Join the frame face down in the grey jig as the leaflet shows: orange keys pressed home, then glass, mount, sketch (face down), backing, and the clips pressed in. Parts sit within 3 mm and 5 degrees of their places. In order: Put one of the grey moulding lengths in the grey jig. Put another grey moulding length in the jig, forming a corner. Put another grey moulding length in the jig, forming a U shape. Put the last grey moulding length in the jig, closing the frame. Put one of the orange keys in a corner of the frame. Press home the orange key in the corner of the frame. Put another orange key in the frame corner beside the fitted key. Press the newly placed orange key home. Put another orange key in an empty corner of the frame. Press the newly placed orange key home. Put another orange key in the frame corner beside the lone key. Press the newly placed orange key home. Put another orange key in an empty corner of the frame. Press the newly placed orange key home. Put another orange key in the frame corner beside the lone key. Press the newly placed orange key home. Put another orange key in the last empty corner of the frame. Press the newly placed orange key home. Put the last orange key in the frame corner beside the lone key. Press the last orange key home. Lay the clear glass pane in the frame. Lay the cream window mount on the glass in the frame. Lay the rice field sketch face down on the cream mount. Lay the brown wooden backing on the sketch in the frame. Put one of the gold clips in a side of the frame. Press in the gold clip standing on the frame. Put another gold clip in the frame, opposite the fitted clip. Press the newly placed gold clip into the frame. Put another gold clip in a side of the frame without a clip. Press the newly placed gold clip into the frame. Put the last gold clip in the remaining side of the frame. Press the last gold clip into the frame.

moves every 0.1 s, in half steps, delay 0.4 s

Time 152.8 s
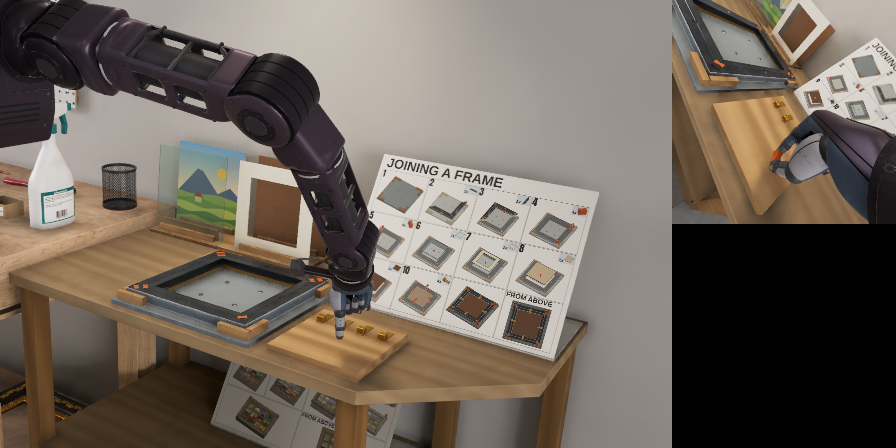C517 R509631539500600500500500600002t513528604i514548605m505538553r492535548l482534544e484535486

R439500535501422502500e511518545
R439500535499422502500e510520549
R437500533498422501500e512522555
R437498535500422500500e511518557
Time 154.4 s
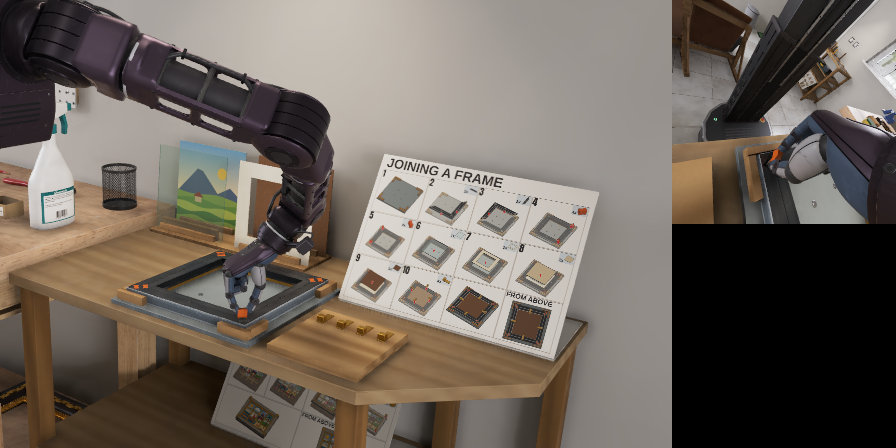C517 R470634561500600500403500477002t513528604i514548605m505538553r491536547l482535543e488550518

R502506499
R502508499
R500508500
R498508501
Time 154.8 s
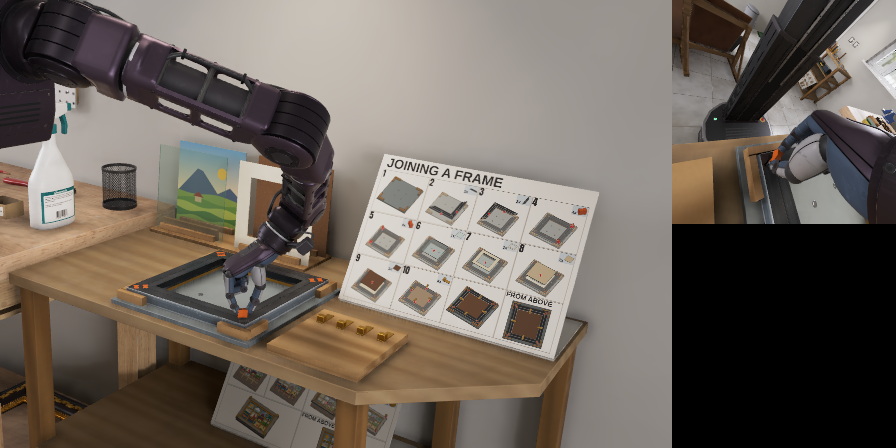C517 R470634561500600500403500478002t513528604i514548605m505538553r491536547l482535543e488550518

R496508501
hold
hold
hold
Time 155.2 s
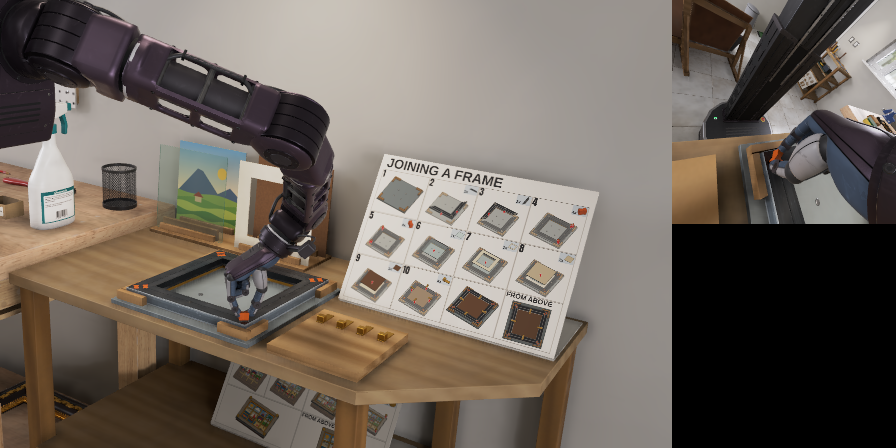C517 R470636561500600500403500478002t513528604i514548605m505538553r491536547l482535543e488550519

hold
hold
hold
Rt501505498i501495498
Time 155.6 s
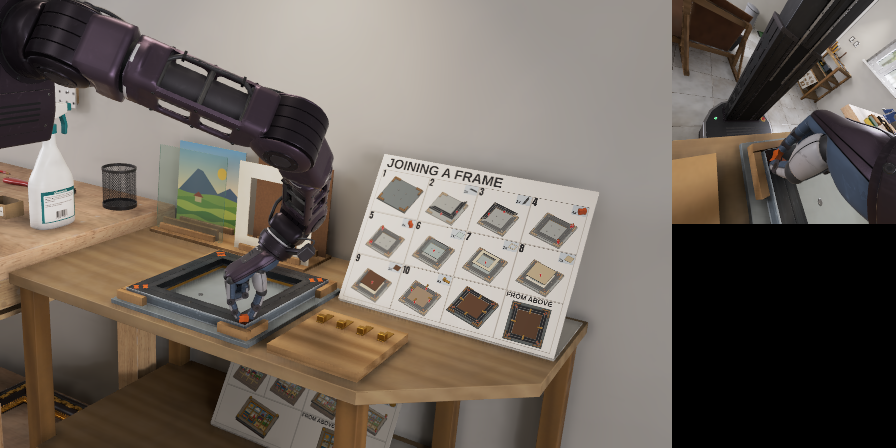C517 R470637561500600500402500478002t513528604i514548605m505538553r491536547l482535543e488551519

R498498499t499500500i500499500
Rt500498500i500502500
Rt500496500i499504500
Rt500491500i499511500m500500502r500500501l500500501
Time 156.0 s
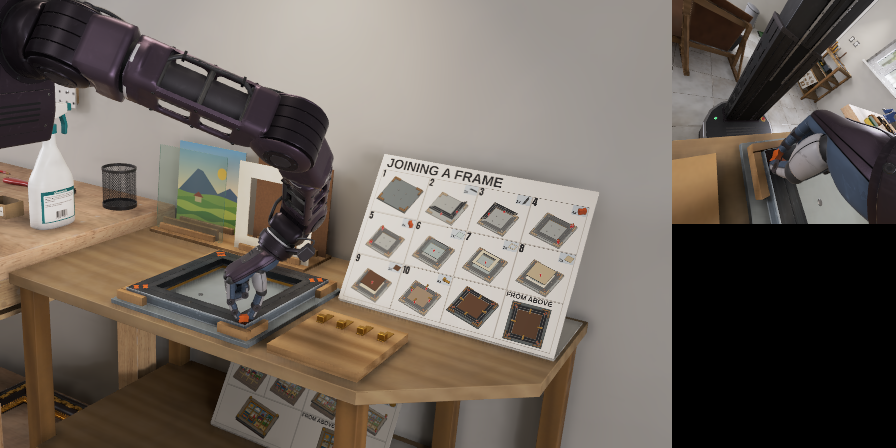C517 R470637561500600500403500478002t513528604i514548605m505538553r491536547l482535543e488551519

Rt500491500i499511500m500501503r500499504l500500503
Rt500495500i500507500m500499505r500499503l500499503
Rt500499500i500502500m500500505r500499505l501498505
Rm500500504r500499504l501498503
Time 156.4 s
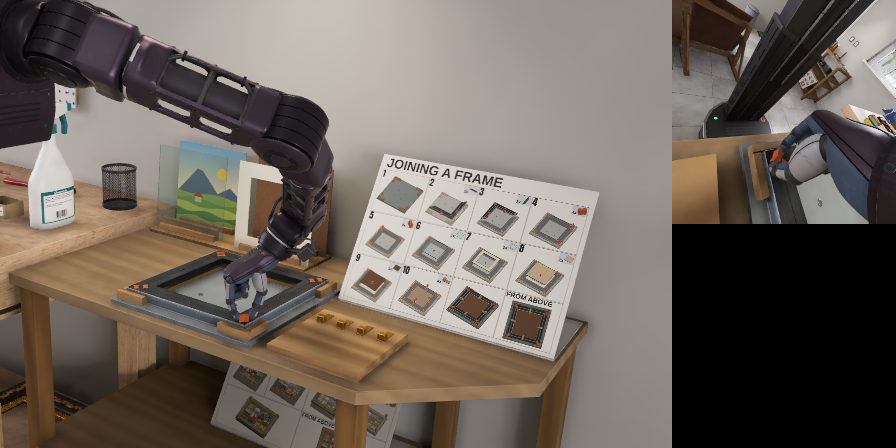C517 R470637561500600500403500478007t513525604i514551605m505538553r491536547l482535543e488551519

Rm500499504r500499504
R498498501r500500502l500500501
Rm500500501l500500502
R503492503501500496500m500500501
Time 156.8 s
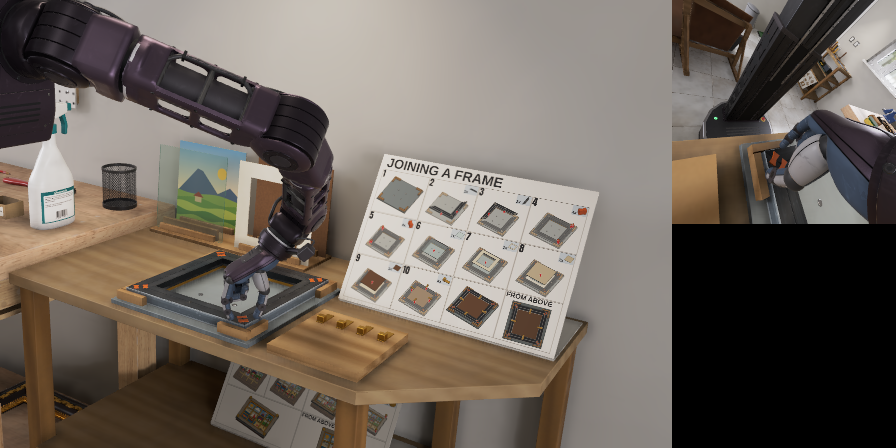C517 R470637561500600500403500478019t513517604i513560605m506537558r491534551l482534547e488551519

R510482505502500487500
R516482506504500478500
R519492507505500475500
R514506506504500480500
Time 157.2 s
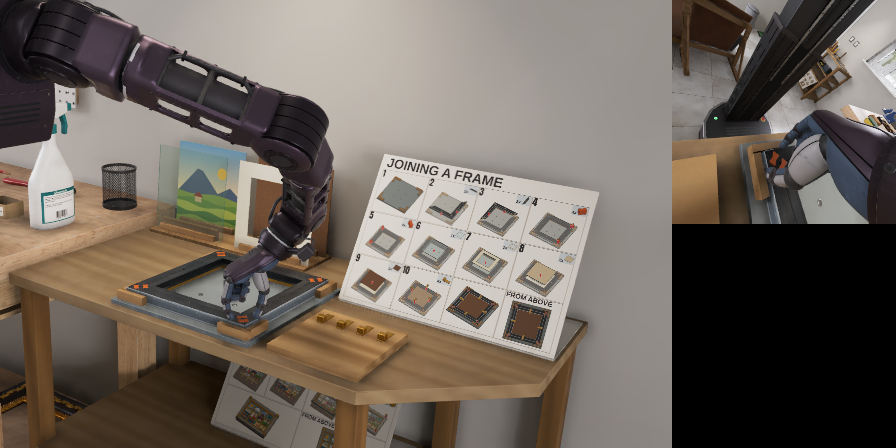C517 R470637561500600500403500478018t513518604i513561605m506536562r491534555l482533549e488551519

R507516504503500489500
R501522502
R498524501
R499524498
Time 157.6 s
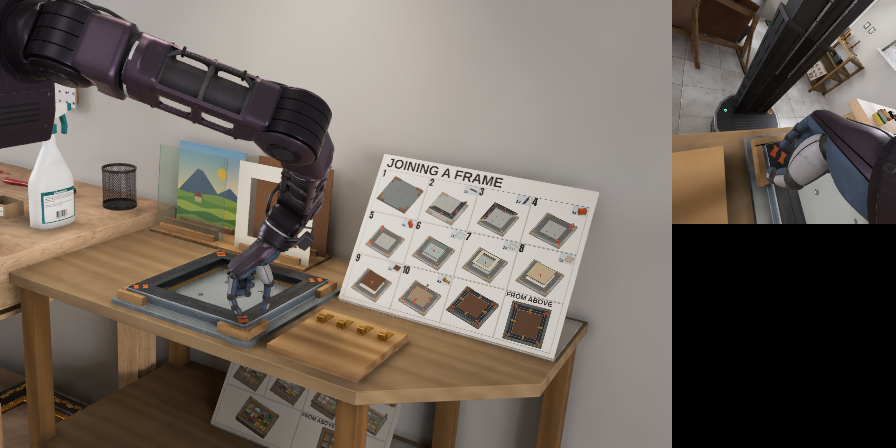C517 R473634562510599502403510478018t513518604i513561605m506536562r491534555l482533550e489548517

Ri499504501
R506508500
R508490500i499508502
R504468501
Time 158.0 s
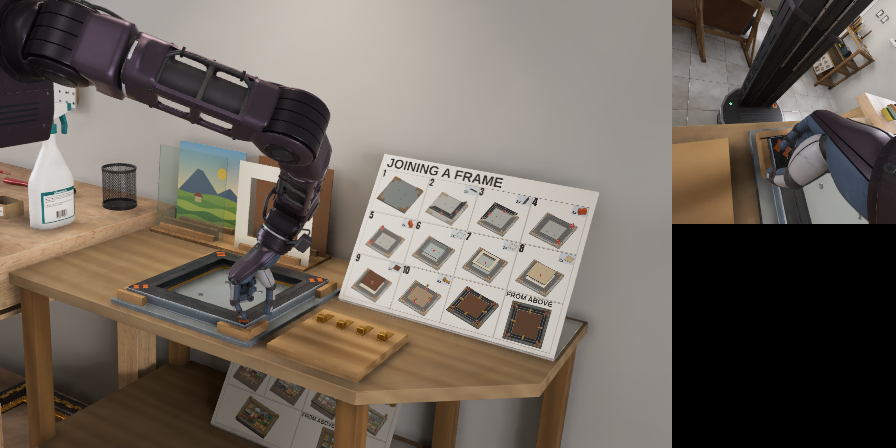C517 R474637563516599504404517478017t513518604i513558604m506536562r491534555l482533550e489549518

R498448501
R496448501i500499500
R496470499i500498500
hold
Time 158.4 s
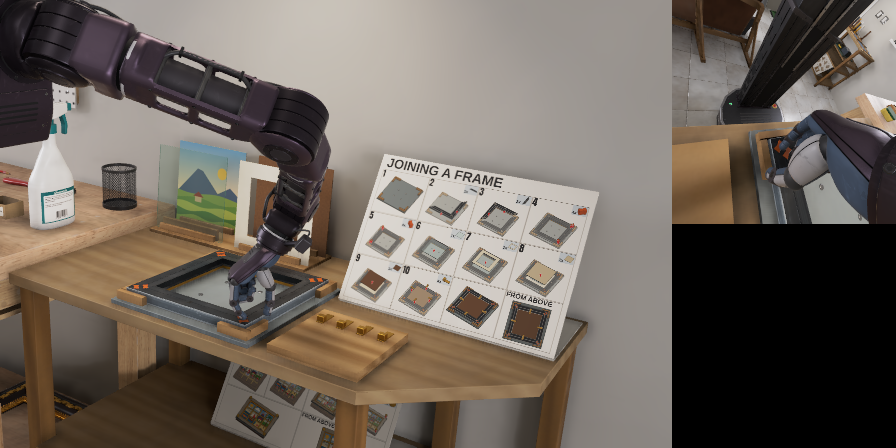C517 R475636562516599504404517478018t513518604i512560605m506536563r491534555l482533550e489549518

hold
Ri500499500
hold
hold
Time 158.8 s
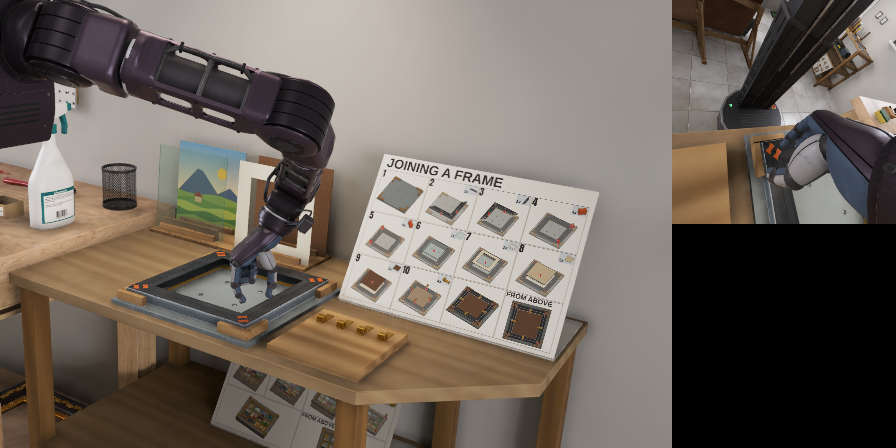C517 R475628562517598504404517478019t513518604i512562606m506536563r491534555l482533550e490544515

hold
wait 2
Rt500499500i500501500
Rt499494501i501508501m499501509
Rt499484501i503518501m498511528
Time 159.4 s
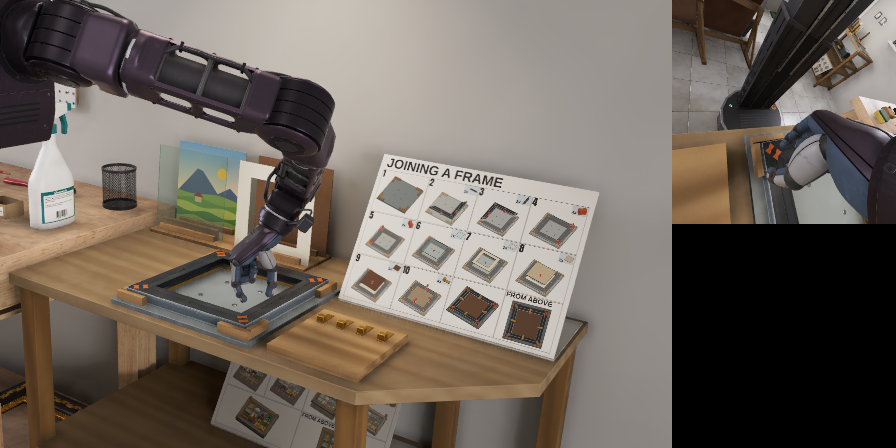C517 R475628562517599504404517478018t513518604i512561606m506536563r491534555l482533550e490544515

Rt500476499i506523499m498533539
Rt500478498i505517498m500549531
Ri504511498m502538514
Rt500494499m502523502
Rm501509499
Ri501501500
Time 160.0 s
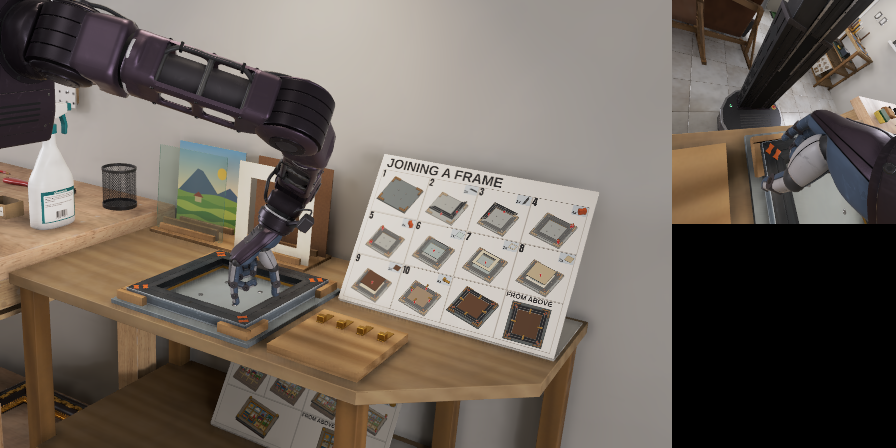C517 R475628562517599504404517478047t512503605i515578607m504547591r491534555l482533550e490544515

Rm500502500 B500503504
B500511516
R494498502 B499523532
B498534548
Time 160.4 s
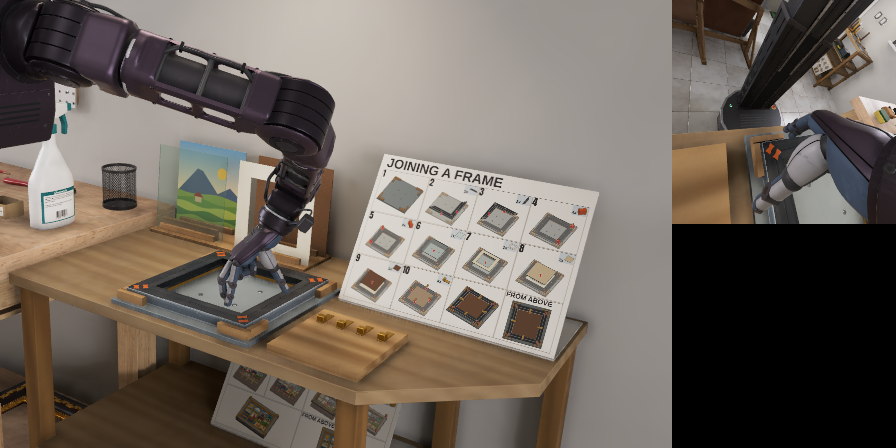C517 R475628562517599504404517478080t512489603i519588605m505588605r491534555l482533550e490544515

B497542559
R494498502 B496547566
B495548567
B496546566
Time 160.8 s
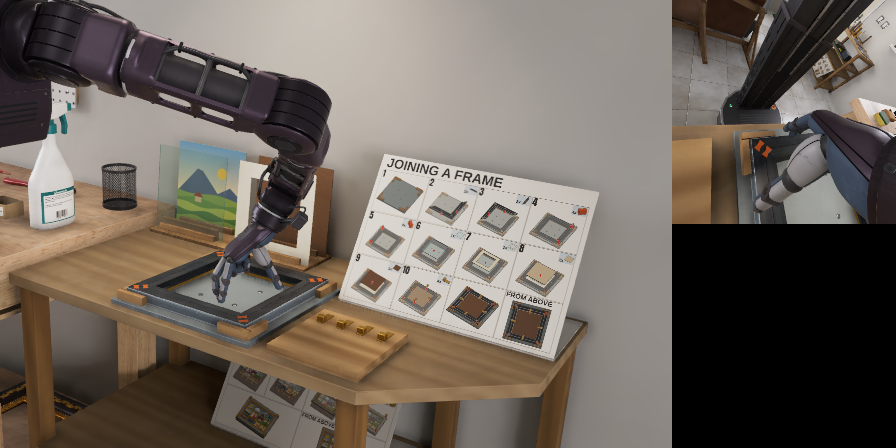C517 R470629569516599505405517474080t512489603i520589604m505590605r491534555l482533550e486544523

B497540558
B498531545
B498522531
B499510514
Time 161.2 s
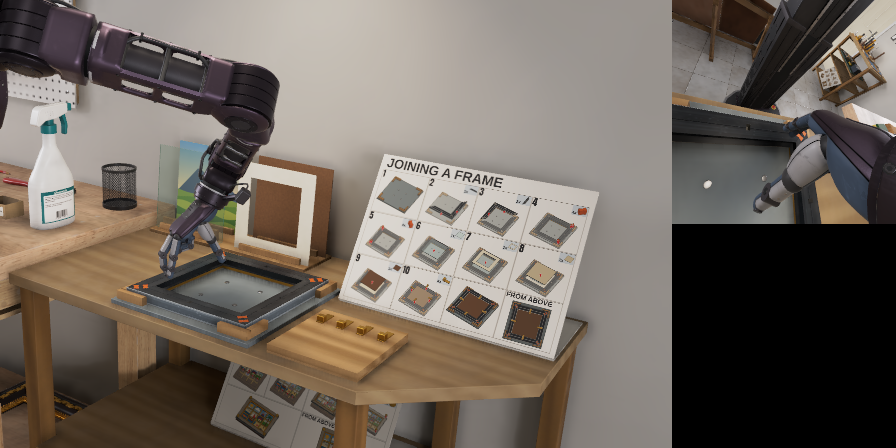C517 R440628595515599508412517456080t512489603i520589604m505590605r491534555l482533550e467544552

hold
hold
hold
hold
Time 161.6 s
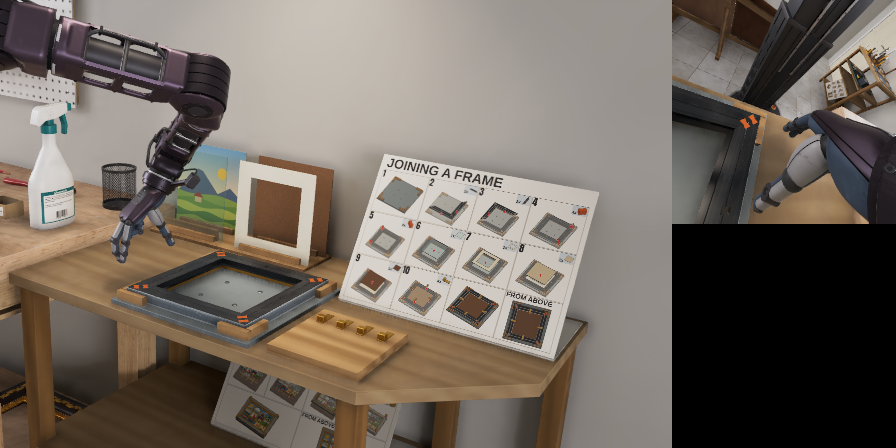C517 R417628610514599510419517444080t512489603i520589604m505590605r491534555l482533550e449544571

hold
R496486499t500515501i500487501m500489500
R499476498t500516501i500486501m500488500
R501478498t500514500i500488500m500488500
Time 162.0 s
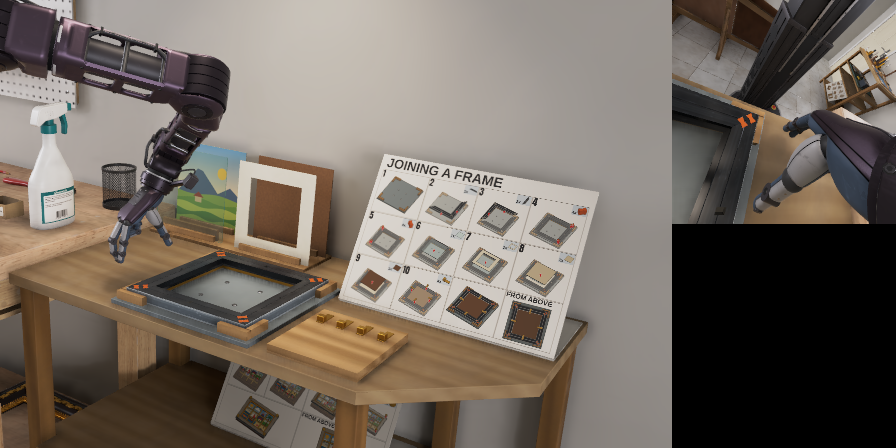C517 R417628610514599510419517444080t512489603i520589604m505590605r491534555l482533550e448544571

Rt500511500i500489500m500488500
R498498501t500514500i500488500m500488500
Rt500515500i500488500m500488500
Rt500512500i500488500m500488500
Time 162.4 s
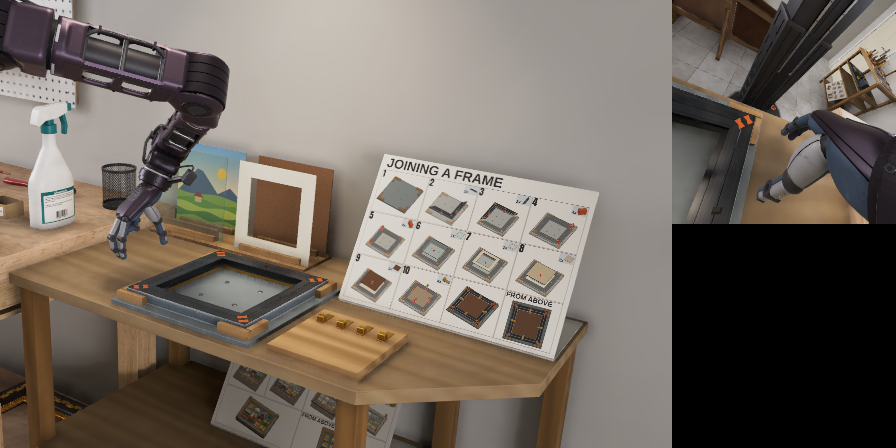C517 R417626610514599510419517444066t513501605i520578606m505581605r491534555l482533550e449543571

Rt500509500i500489500m500488500
Rt500502500i500494500m500495500
R492498507503502503500t500503500i500497500m500495500
R480494523509508508500t501503499i500497499m500498499l500500499
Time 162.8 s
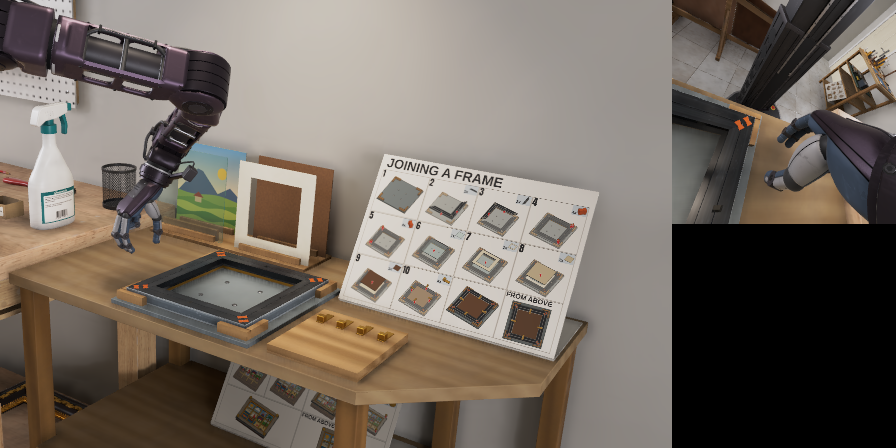C517 R417625610514599510419517444036t512516604i520564605m505567605r491534555l482533550e449543571

R463490544515516514500t501500500i500499500m500498500l500499500
R447482568521526523500t500502499i500498499m500498499l501500500e495504512
R436470592528534531500t500499500i500501500m500499500l501500500e493502519
R430456615534544538500t500502500i500499500e493500519
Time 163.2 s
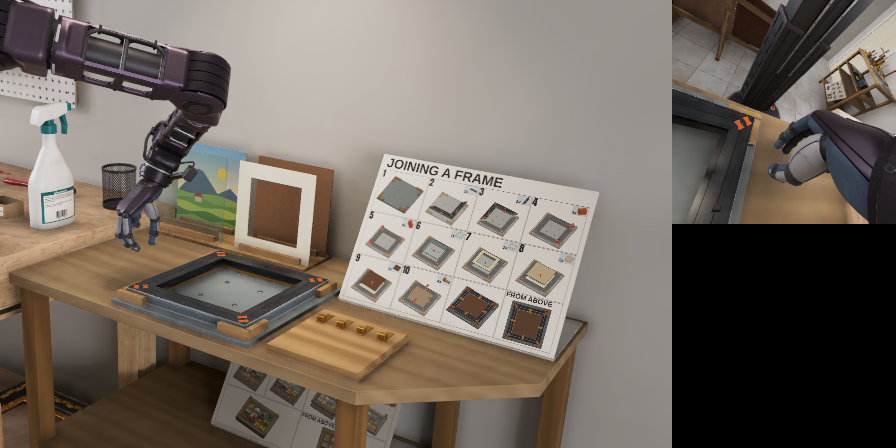C517 R416625611513599510419517444019t512523605i520555606m505557606r491534555l482533550e449543571

R428438636540554542500t500506499i499497500m500497499r500500498l500500499e490502524
R435420653543564548500t501511497i499494499m500495498l500500498e489502526
R450402663542572550500t500498500i500502500m500501500r500500501l500500501e487504527
R473388671541582553500l500500501e485508527
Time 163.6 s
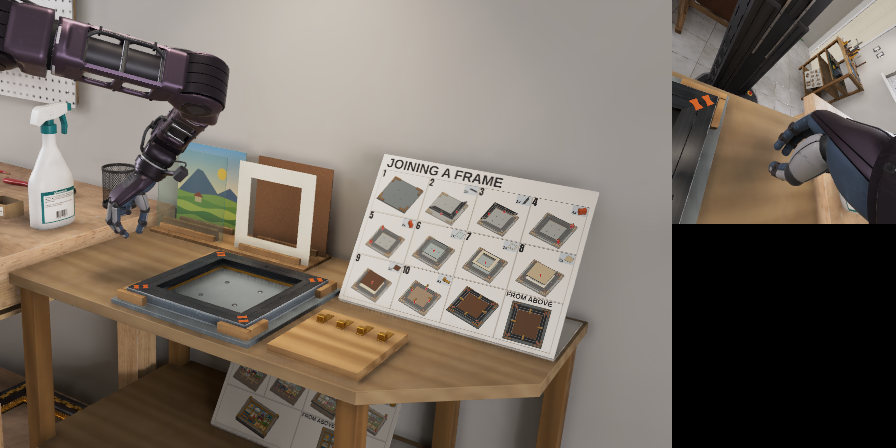C517 R407622623502598522409511459015t513526604i520553605m505554605r491534555l483533550e448544573

R501382666535588554500t499493502e484508530
R530386656530594554500m500501501e483508528
R555396638522598552500
R575412613511600551500
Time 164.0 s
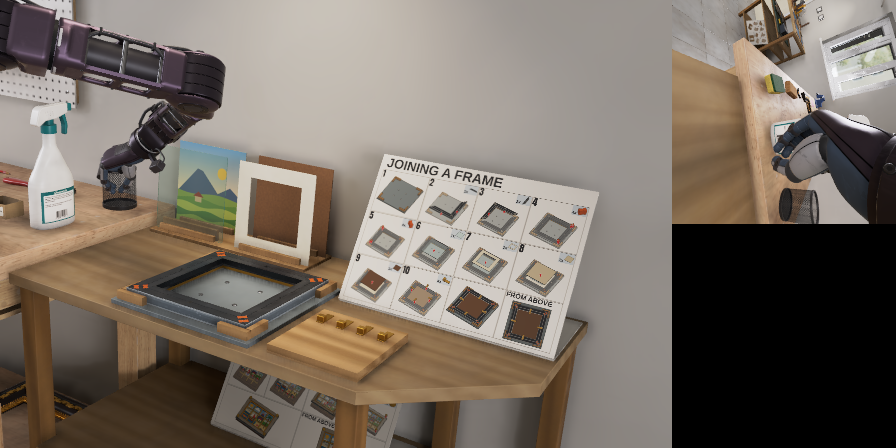C517 R394607653488586549401487499005t514532602i519549604m505551604r492534554l482533549e446544579

R586434587502600549500e479508529
R586460558493594548500e479512527
R581486532484588544500e479510527
R568504511478580538500e480506525
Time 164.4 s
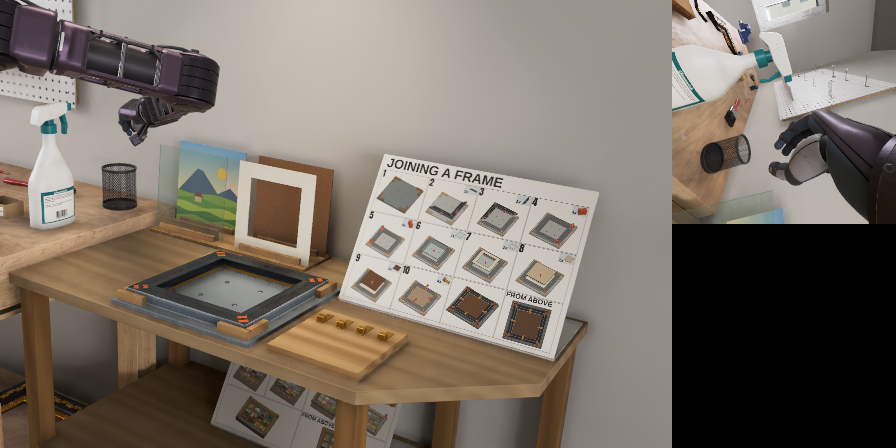C517 R399585684497572570428451548016t513525604i520554605m505554605r492534556l482533550e442545585

R555516494473570535500e482506522
R536522481470558532500
R524524474471548527500
R510520472473538521500
